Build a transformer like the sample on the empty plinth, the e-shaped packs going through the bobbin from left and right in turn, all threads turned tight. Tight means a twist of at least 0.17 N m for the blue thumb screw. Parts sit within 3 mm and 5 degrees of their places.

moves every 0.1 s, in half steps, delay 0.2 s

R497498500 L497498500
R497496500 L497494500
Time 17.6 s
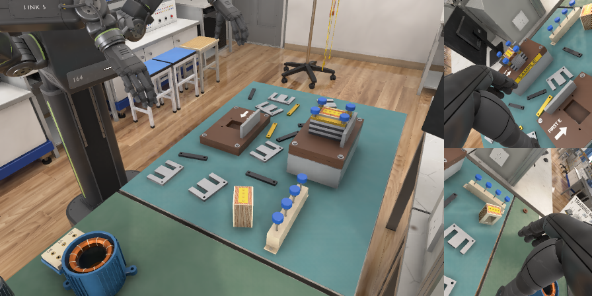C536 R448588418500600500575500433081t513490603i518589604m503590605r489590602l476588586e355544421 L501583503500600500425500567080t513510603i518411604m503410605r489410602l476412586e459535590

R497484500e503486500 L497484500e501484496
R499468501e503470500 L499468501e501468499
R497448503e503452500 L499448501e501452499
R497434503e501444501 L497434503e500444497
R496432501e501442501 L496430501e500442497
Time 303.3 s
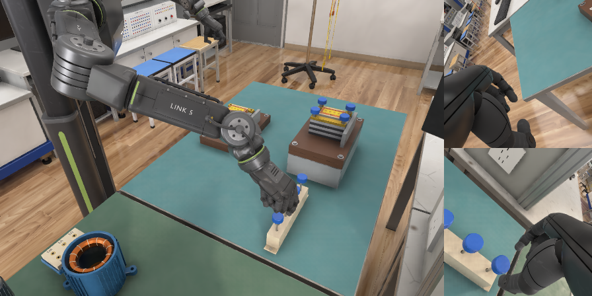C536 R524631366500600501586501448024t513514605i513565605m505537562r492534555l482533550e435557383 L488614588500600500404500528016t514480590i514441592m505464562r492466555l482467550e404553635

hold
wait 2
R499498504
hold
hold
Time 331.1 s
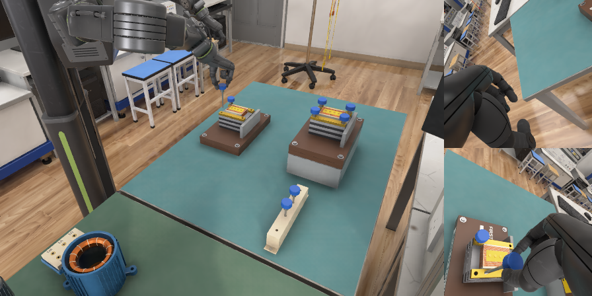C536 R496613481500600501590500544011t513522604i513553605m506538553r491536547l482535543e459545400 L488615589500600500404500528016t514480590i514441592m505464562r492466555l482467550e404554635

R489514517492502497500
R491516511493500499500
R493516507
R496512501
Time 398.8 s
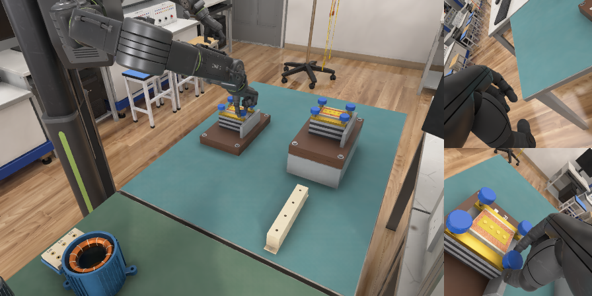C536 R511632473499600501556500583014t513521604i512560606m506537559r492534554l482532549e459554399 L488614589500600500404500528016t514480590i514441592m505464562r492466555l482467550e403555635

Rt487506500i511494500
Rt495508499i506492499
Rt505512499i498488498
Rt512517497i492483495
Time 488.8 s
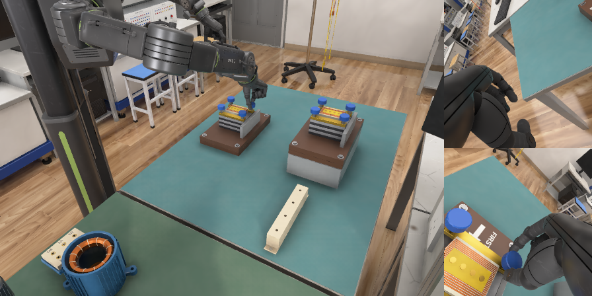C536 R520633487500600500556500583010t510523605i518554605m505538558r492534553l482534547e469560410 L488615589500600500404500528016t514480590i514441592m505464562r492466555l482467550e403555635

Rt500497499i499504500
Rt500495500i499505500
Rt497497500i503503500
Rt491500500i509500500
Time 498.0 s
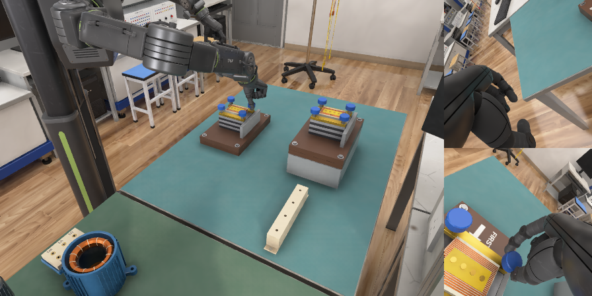C536 R520633487500600500556500583003t502528604i524550605m505538559r492534553l482534547e469560410 L488615589500600500404500528016t514480590i514441592m505464562r492466555l482467550e403555635

Rt516516494
hold
Rt516518494i496484493
Rt515519493i496483493
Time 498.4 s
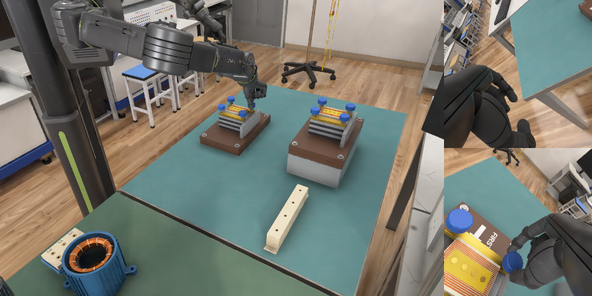C536 R520633487500600500555500583007t503526604i520552605m505538559r492534553l482534547e469560410 L488615589500600500404500528016t514480590i514441592m505464562r492466555l482467550e403555635

R497498497500500500500t510517495i496485494
Rt509508497i497493497
Rt509498500i498503500
Rt509495500i499506500
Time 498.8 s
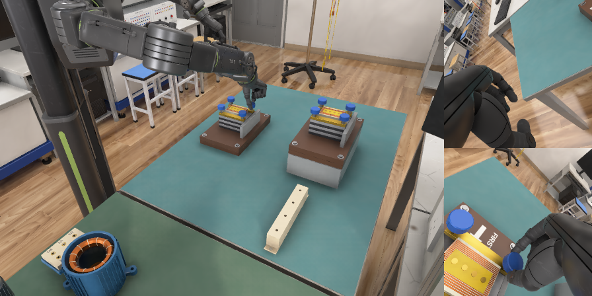C536 R519633487500600500555500583010t506524604i514554605m505538559r492534553l482534547e469560410 L488615589500600500404500528016t514480590i514441592m505464562r492466555l482467550e403555635

Rt506496500
R499500499t501497500
Rt499499500i501501500
hold
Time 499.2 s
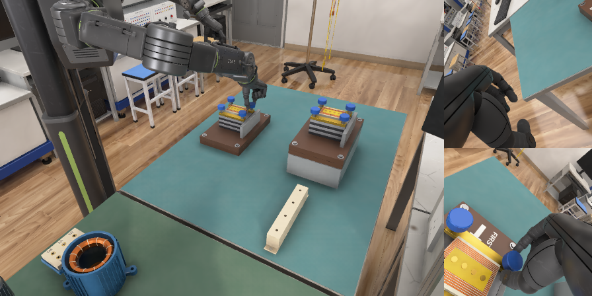C536 R520633487500600500555500583017t514519604i513559605m505538559r492534553l482534547e468560410 L488615588500600500404500528016t514480590i514441592m505464562r492466555l482467550e403555635

Ri499500500
Ri499500500m500499503r500500502l500500501
Rl501499503
Rt500501500i500498500m500499503
R499498499t500504500i500495500
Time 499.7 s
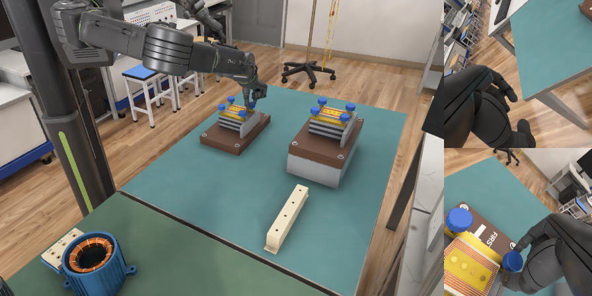C536 R520633487500600500555500583018t513518604i513560605m505537560r492534554l482534548e469560410 L488615589500600500404500528016t514480590i514441592m505464562r492466555l482467550e403555635

hold
R499498499501502501500i500495500
Rt499503501i499500500
Rt500509498i501489497l500500499
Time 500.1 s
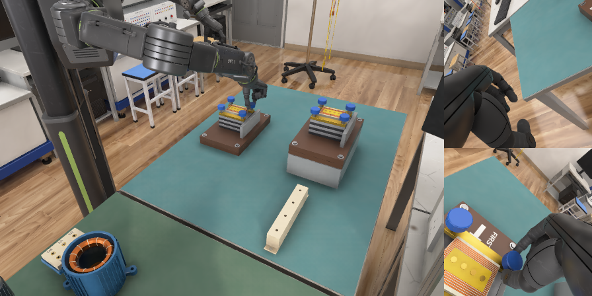C536 R520633487500600500555500583013t513521604i513557606m505536562r492534555l483533550e469560410 L488615589500600500404500528016t514480590i514441592m505464562r492466555l482467550e403555635

Rt502522493i504477491m500500498r500500498l500500498
Rt504532485i507467483m500500497
Rr500500498l500500498
R496498499499512499500t503532485i506467483m500500497r499500498l500500498
R496498499499526499500r499500498
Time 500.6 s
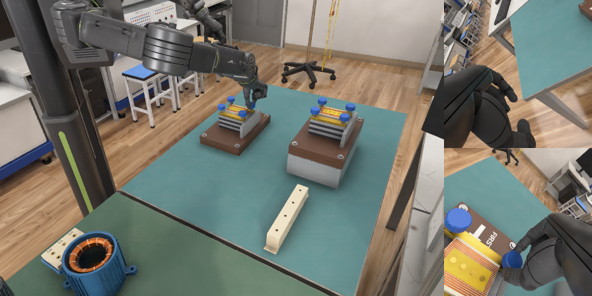C536 R520633487499600500556500583009t514524604i513554605m505537560r492534553l482533549e468560410 L488615589500600500404500528016t514480590i514441592m505464562r492466555l482467550e403555635

R497498500500536500500m500500497r500500498l501500498
R497498500501542499500
R497498500501544499500t506532485m500500497r500500498l500500498
R497498500501546499500e501514504
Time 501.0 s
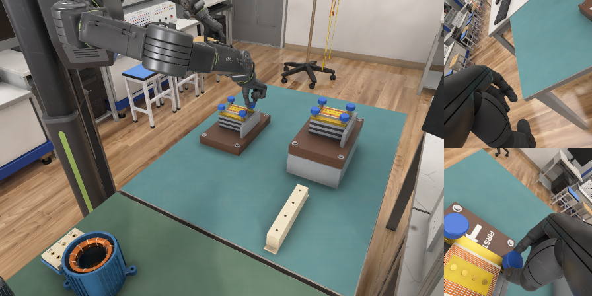C536 R520633487500600500566500575009t511524604i513554605m505537557r492534551l483533546e468560410 L488615589500600500404500528016t514480590i514441592m505464562r492466555l482467550e403555635

R497498500500546500500
R499498501500546500500t510532485m500501498r500501498l500501498
R500498500501544499500
R499498499500544497500
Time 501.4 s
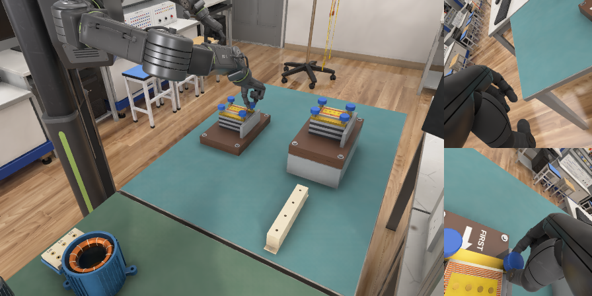C536 R519633487500600500582500557008t507524604i514554605m505537554r492534549l482533545e468562410 L488615589500600500404500528016t514480590i514441592m505464562r492466555l482467550e403555635

R499498499500532497500t514532484r500501499l500501499
R499498499499520499500
hold
Rt515533484i505469484r500501499
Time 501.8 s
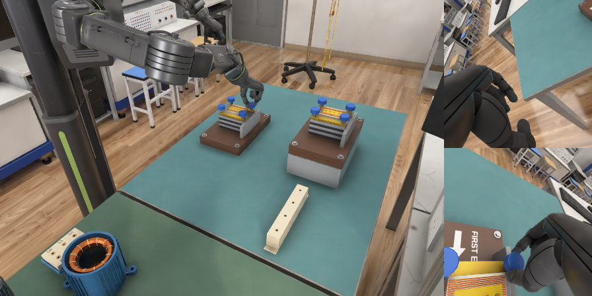C536 R520633487500600500592499539008t506524603i514553605m505538553r492535548l482534543e469565411 L488615589500600500404500528016t514480590i514441592m505464562r492466555l482467550e403555635

hold
Rt516533484i505470484
R499498499500506500500
R499498499500520500500
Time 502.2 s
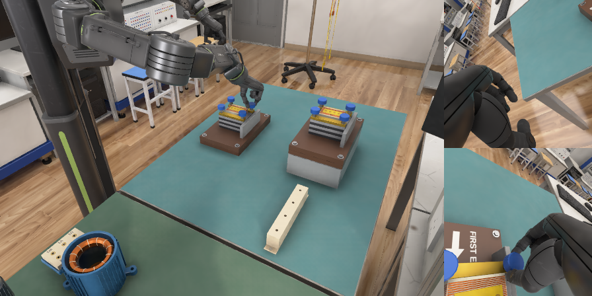C536 R520633487501600500593499536009t507524604i514553605m505538553r492536547l482535542e469566412 L488615589500600500404500528016t514480590i514441592m505464562r492466555l482467550e403555635

R497498500500532500500t516534483
R497498500500540500500
R497498500500542500500
R497498500500542500500e514506526
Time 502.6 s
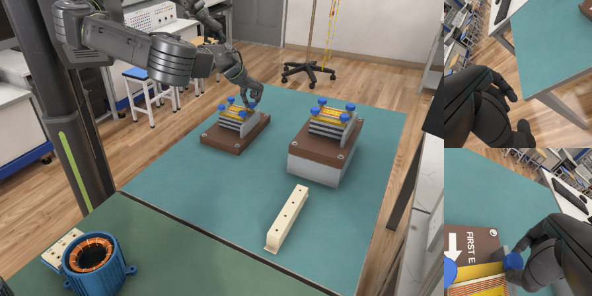C536 R520633487501600500596499527009t508524604i514553605m505538553r492536547l482535542e469566413 L488615589500600500404500528016t514480590i514441592m505464562r492466555l482467550e403555635

R497498500500538500500t516534483
hold
hold
Rt517534482
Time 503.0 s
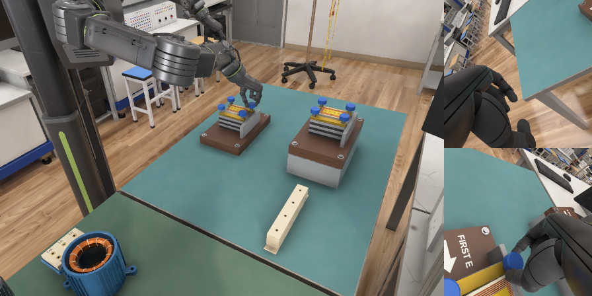C536 R520633487500600500600500506009t509524604i514553605m505538553r492536547l482535542e471568416 L488615589500600500404500528016t514480590i514441592m505464562r492466555l482467550e403555635

hold
hold
R499498501500512500500
R499498501500520500500
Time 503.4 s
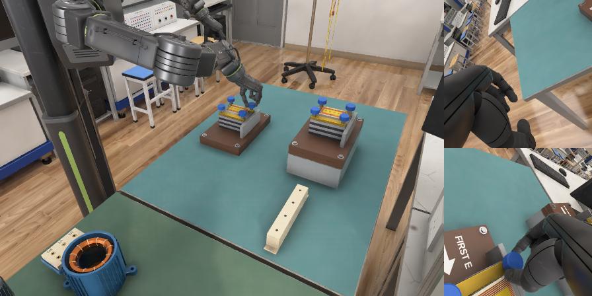C536 R520633487500600500600500502009t510524604i514554605m505538553r492536547l482535542e472568417 L488615588500600500404500528016t514480590i514441592m505464562r492466555l482467550e403555635

R497498503500528500500e514496526
R497498503500530500500e517488528
hold
R499498501500514500500
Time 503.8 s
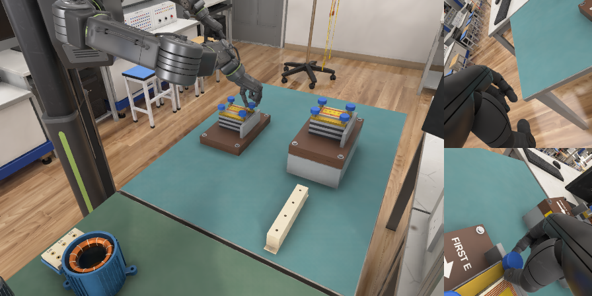C536 R520633487500600500600500493009t510524604i514554605m505538553r492536547l482535542e472568418 L488614588500600500404500528016t514480590i514441592m505464562r492466555l482467550e403555635

hold
hold
hold
Rt512527489i503476489
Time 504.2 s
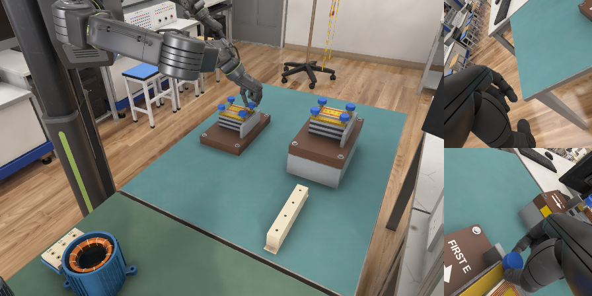C536 R520633487500600500599500485009t510523604i514553605m505538553r492536547l482535542e474567421 L488614588500600500404500528016t514480590i514441592m505464562r492466555l482467550e403555635

Rt505510498i500492498
Rt500499500i500501500
Ri500501500
Rt501499500i500501500
Rt501498500i500502500
